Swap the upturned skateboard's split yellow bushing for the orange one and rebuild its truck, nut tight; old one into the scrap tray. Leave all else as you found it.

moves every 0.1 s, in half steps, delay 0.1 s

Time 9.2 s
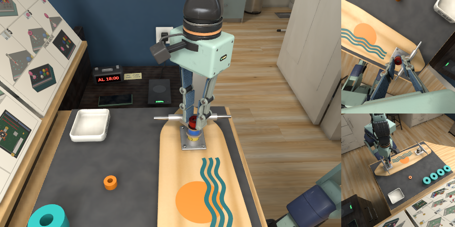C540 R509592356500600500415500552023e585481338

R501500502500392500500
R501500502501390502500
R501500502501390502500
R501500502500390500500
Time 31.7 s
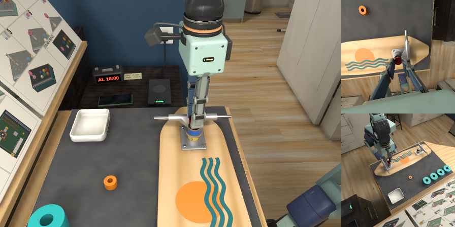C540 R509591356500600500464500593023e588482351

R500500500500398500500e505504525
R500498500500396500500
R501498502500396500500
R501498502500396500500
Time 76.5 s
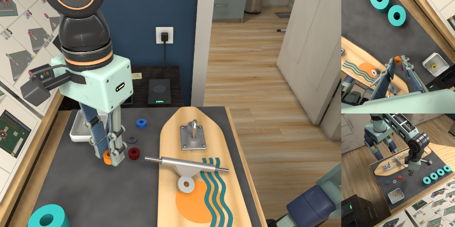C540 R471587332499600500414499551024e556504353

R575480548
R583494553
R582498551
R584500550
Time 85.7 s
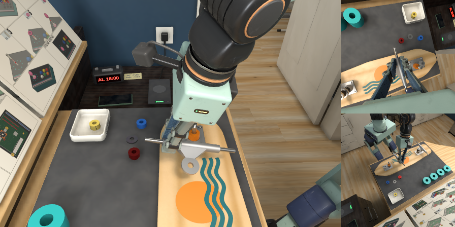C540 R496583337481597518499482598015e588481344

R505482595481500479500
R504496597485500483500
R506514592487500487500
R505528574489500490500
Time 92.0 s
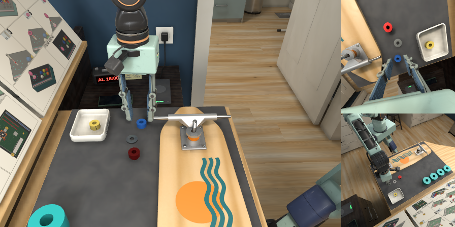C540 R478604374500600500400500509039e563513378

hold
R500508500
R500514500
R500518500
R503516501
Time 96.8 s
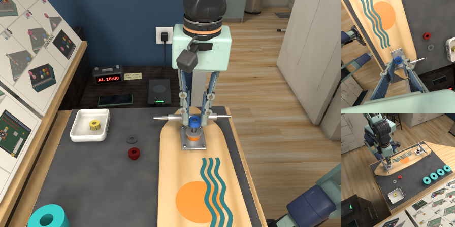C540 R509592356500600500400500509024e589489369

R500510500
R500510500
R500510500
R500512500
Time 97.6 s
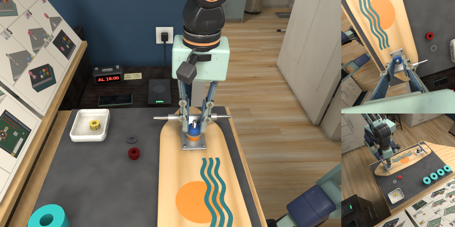C540 R509597356500600500400500509024e588490370

hold
R500500500500500500512
hold
hold
hold
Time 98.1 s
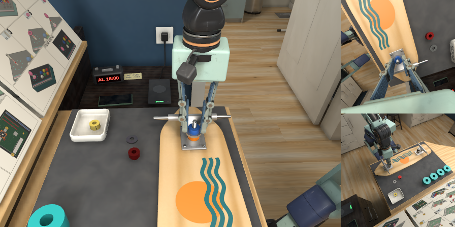C540 R509597356500600500400500509031e588490370

R500498500
R500488500
R500476500
R500466500
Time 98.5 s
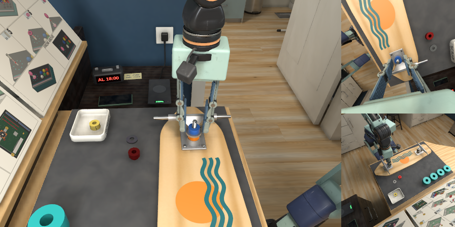C540 R509596356500600500400500509036e588490370

R496460500500500500503
R476460503
R450468506
R426484509
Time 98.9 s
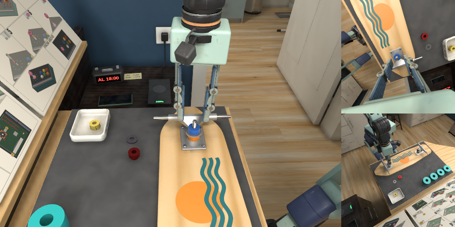C540 R507587356500600500400500509039e589488368

R409498512
R405506512
R408510513e422560509
R417528512
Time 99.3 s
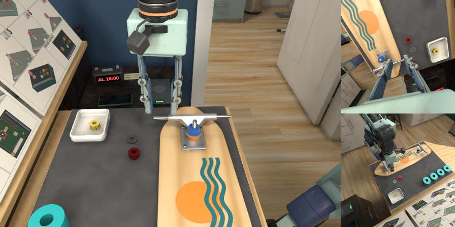C540 R489586359501600500400501509039e574498371

R429552510
R455570506
R480576502
R494562501
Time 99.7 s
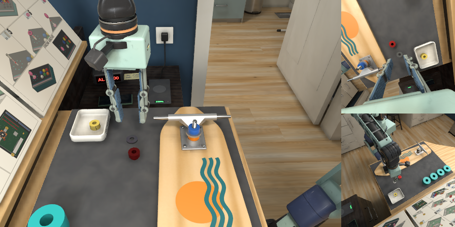C540 R474598361501600500400501509039e558513372

R498540501
R500520500
hold
hold
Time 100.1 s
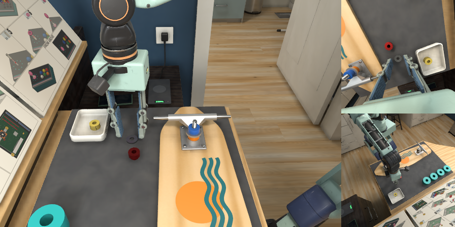C540 R473605361500600500400500509039e558514372

hold
hold
R502506499
R502512499
R501516502
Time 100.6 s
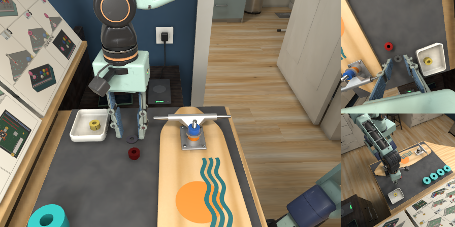C540 R474607361500600500400500509039e558514372

R501514502
R500514500
R500512500
R500508500
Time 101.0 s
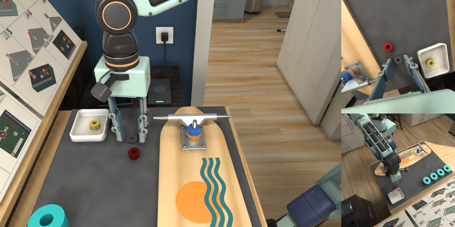C540 R474610361500600500400500509039e557515373

hold
R500500500500500500490
R500500500500500500490
R500502500500500500490
R500500500500500500491
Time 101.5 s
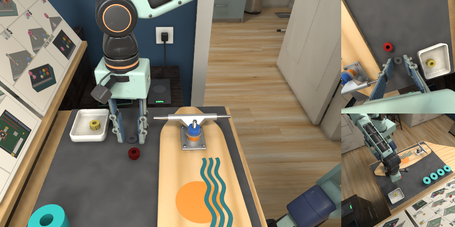C540 R474610361500600500400500509029e557515373

hold
hold
hold
R500500500500500500496
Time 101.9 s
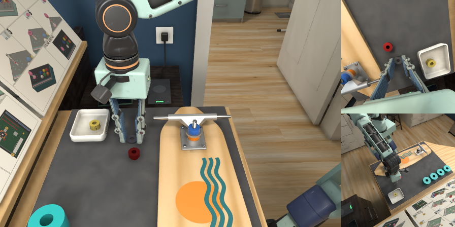C540 R474610361500600500400500509026e557515373

hold
hold
R500478500
R500450500e512488500
R504422500
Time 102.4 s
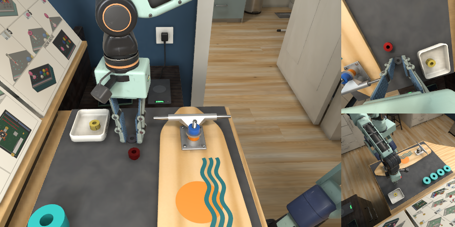C540 R474607361500600500400500509026e558514373

R513408499
R540412493
R570434489
R593464489
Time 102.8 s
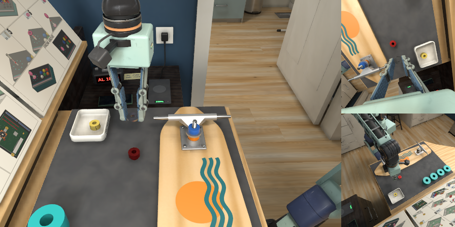C540 R477590360500600500400500509026e564506371

R606488486
R607500485e589444493
R598502486
R569512491
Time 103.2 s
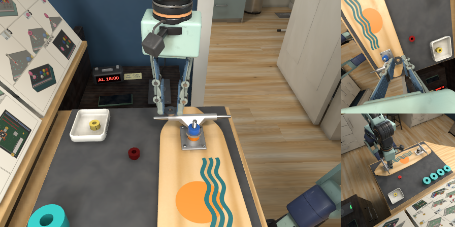C540 R499586357499600501400499509026e583492370

R538520494
R514518496
hold
hold
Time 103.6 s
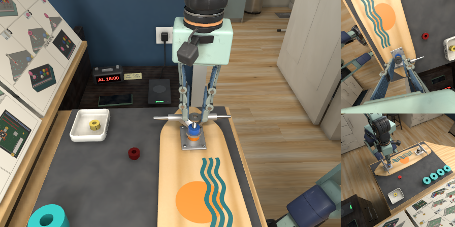C540 R509588356500600500400500509026e591488368

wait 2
R500502500
R500504500
R500506500
R500508500
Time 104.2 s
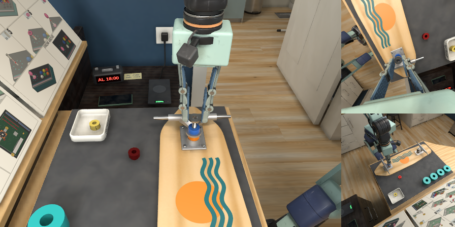C540 R509589356500600500400500509026e590488368

R501510502
R501510502
R500510500
R500510500
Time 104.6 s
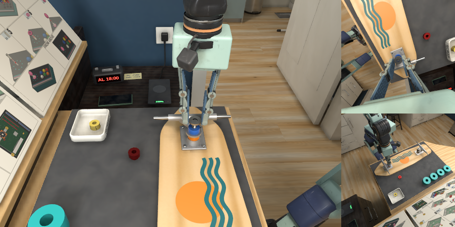C540 R509591356500600500400500509026e590488368

R500510500
R500510500
R500510500
R500510500
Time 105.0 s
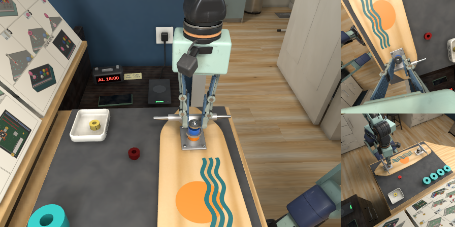C540 R509593356500600500400500509026e589489369

R500508500
hold
hold
R499500498500500500510
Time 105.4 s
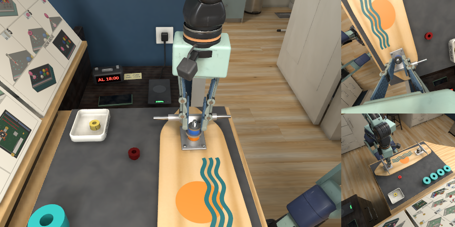C540 R509595356500600500400500509026e589489369

hold
R500500500
hold
R500496500
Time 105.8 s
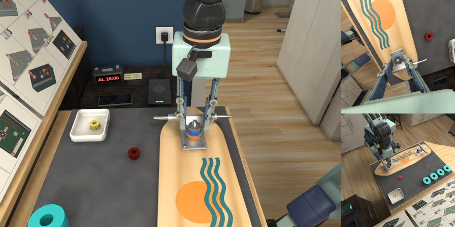C540 R509595356500600500400500509036e589489369

R500478500
R495458499500498500503
R473454493500482500500
R445466486500464500500
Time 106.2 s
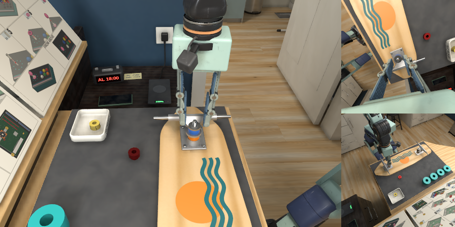C540 R508588356500600500400500507039e589488368

R418484479500448500500e430550528
R403500474500436500500
R401514475500430500500
R406526475501428502500
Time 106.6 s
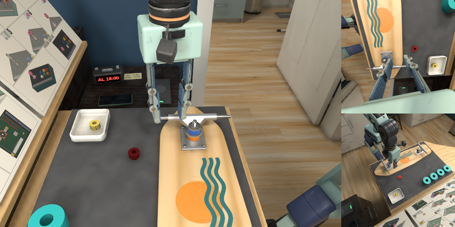C540 R490586351501600500406500465039e571502372

R429552482499452503500
R454574490499478503500
R479568496
R495546499501498502500
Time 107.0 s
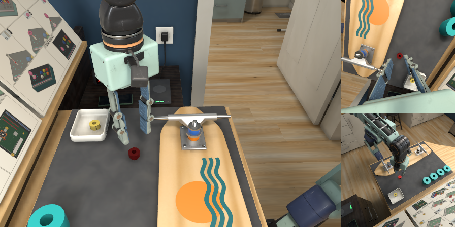C540 R477598348501600499421500439039e559513372

R500522500
hold
hold
R500500500
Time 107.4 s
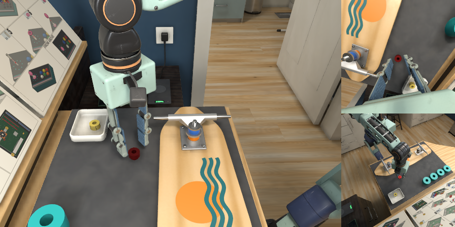C540 R476602348501600500421500438039e558513372

hold
hold
R500508500
R498516501e498510508
R498520501
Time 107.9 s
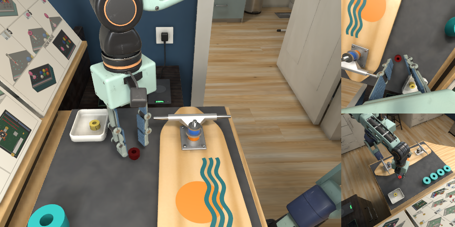C540 R476603348500600500421500439039e558514373

R501520502
R500518500
R500516500
R500510500
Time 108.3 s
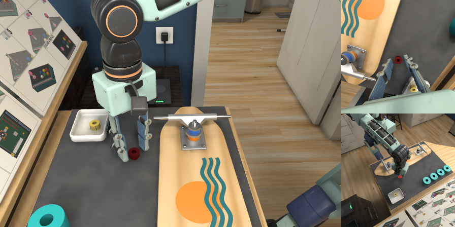C540 R476607348500600500421500439039e557516374

hold
hold
R500500500500500500480
hold
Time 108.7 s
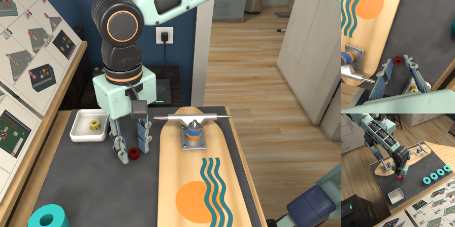C540 R476608348500600500421500439037e557516374

hold
hold
hold
hold
